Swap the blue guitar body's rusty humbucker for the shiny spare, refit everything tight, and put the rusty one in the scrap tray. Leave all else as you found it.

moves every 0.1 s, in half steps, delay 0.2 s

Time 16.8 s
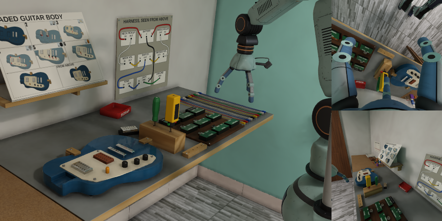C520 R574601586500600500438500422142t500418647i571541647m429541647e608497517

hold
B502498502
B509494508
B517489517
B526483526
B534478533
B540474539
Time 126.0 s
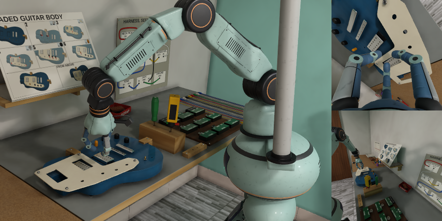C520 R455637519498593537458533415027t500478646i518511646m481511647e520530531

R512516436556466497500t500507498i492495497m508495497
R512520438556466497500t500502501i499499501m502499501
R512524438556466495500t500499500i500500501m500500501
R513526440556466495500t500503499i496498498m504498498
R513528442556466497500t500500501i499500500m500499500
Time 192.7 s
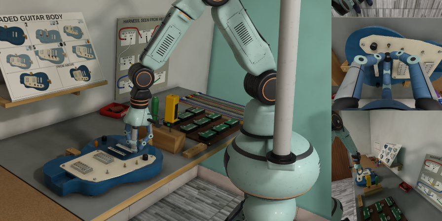C520 R483642537499600501407499463013t500487645i515508646m488507646e534510552

hold
hold
hold
hold
hold
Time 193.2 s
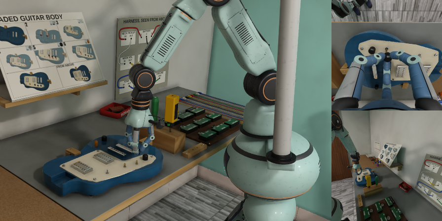C520 R484642535500600500407500463013t500487645i515508646m488507646e534510551

R501520504
R499540506
R499538504
R500528502
R500514502t500518490i474486482
hold
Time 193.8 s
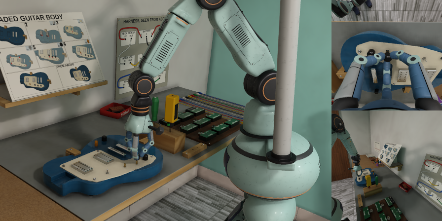C520 R484648536500600500407500463013t500487645i515508646m488507646e530513551

R500500500
hold
Rt500515492i478488486m520488487
R500508500t500516491i476487484m522487485
R500518500t500517491
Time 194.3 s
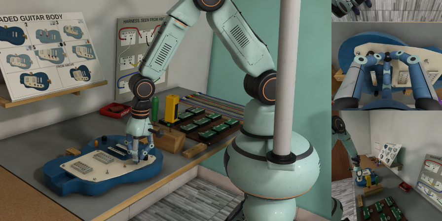C520 R484650536500600500407500463013t500487645i515508646m488507646e529514551

R498522500
R500522500
R500520500t500520489i473486482m525486482
Rt500523486i472484480m528484479
R500514502t500525484i469483477m530482476
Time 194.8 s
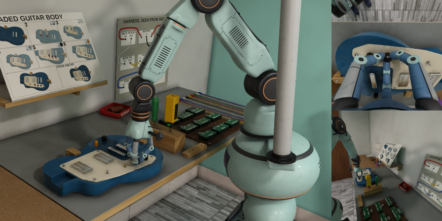C520 R484653536499600499407499463013t500487646i515508645m488507645e527515550

R500510500
R500506500
R498502500
hold
hold
hold
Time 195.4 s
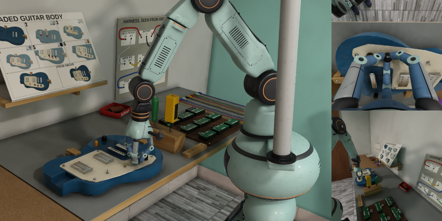C520 R484652536500600499407499463013t500487646i515508645m488507645e528515550

R500504500t500513493i483490490m517490490
R500502500t500501500i499500500m501500500
R498500502t500498500i502501500m499501500
R498494502t500496500i503502500m497502500
R498474502t500491500i506504500m493504500
R493454507t500491500i507505500m492504500
R474460534i504503501m494503501
R453478560i500500501
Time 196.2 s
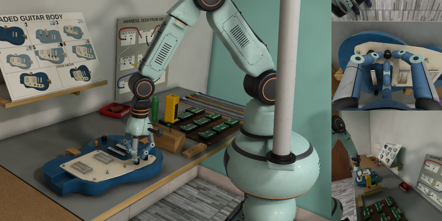C520 R484648536500600500407500463026t500479646i520511646m483510646e530514551

R441492573
R437500576502500500500
R439502575
R439500575
R438500577
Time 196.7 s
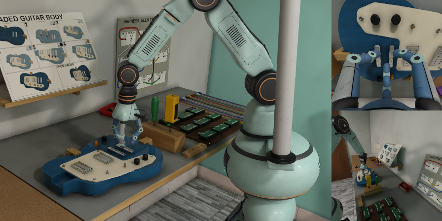C520 R470644553500600500407500463033t500475646i522512647m479512647e528515558

R439500575
R444500568
R451500561502502502500
R464502544
R476500531
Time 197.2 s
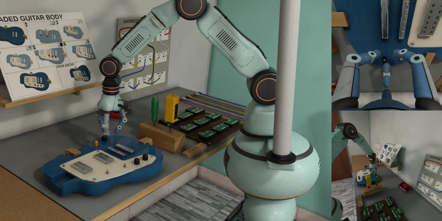C520 R454644573500600500407500463033t500475646i521512647m479512647e520523567

R489500514
hold
R500500500
hold
hold
hold
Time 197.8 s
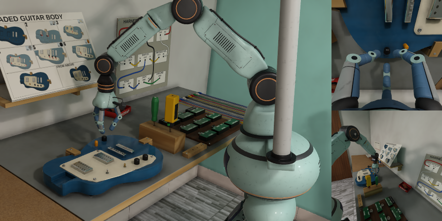C520 R450644579500600501407500463033t500475646i521512647m479512647e517526571

R500522500t500504501i495497500m504498500
R498540500498500500500
R496544501t500505500i495497500m504497500
R498534500t500506500i495497500m504497500
R500518500500498500500t500506500i495497500m504497500
Rt500505500i495497500m505498500
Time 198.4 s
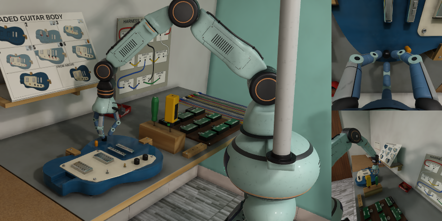C520 R449651579500600500407500463024t500479647i517510647m482510647e514530571

R500502500t500501500i499500500m503499500
Rt500508496i489494494m510494495
Rt500516491i480488486m519489487
Rt500522487i473484480m526485481
Ri474485481
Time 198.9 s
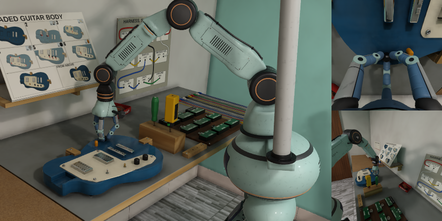C520 R449653579500600500407500463015t500484647i513508647m486508647e513531571

R500496500
R502476500t500520489
R505454493
R517454464
R534468432
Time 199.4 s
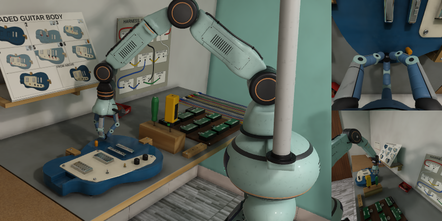C520 R449650579500600500407500463013t500485646i512507646m487507646e514530571

R544482412
R547492405
R549498405
R547498405
R547496405
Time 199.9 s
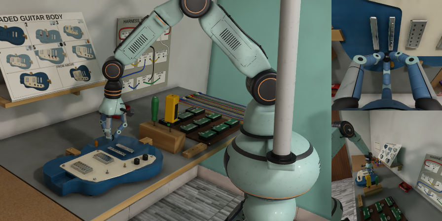C520 R461643556499600500407500463013t500485646i512508646m487507646e523519560

R545496408
R541498421
R534498434498500498500
R523498453
R516500466
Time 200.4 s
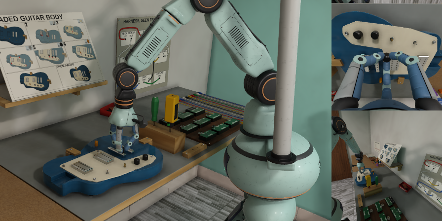C520 R471642535499600500407500463013t500485646i512508646m487507646e528515551

R509500484
hold
hold
Ri475484481
hold
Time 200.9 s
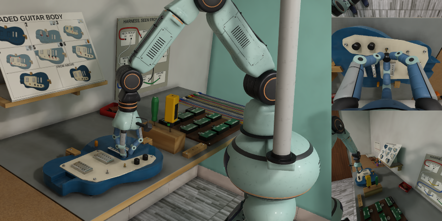C520 R475642529500600500407500463013t500485646i512508646m487507646e529514548

hold
hold
R498520500
R498538500
R498540500
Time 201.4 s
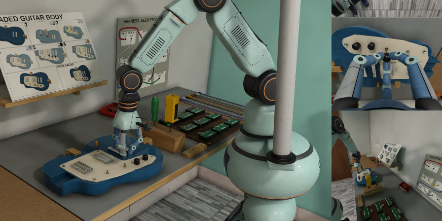C520 R474643529500600499407500463013t500485646i512507646m487507646e529514548

R500526500
R502514500
hold
hold
hold
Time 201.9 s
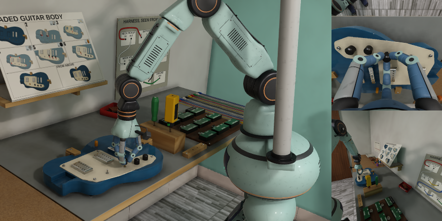C520 R474649529500600499407500463013t500485646i512507646m487507646e525518547

R500508500t500523486i472482477m527484479
R500518500t500525485i470481475m530483477
R498522500t500525484i469481474m530482476
R498520500
R500518500
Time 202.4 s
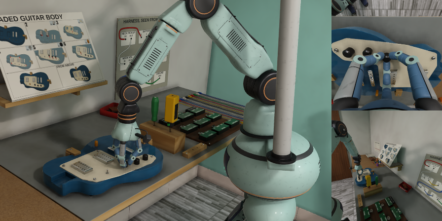C520 R474652529500600499407500463013t500485646i513507646m488507645e524520547

Rt500526484i469482475m530483477
R500512500
R500508500
R500504500
R500502500
R498502500
R498502500
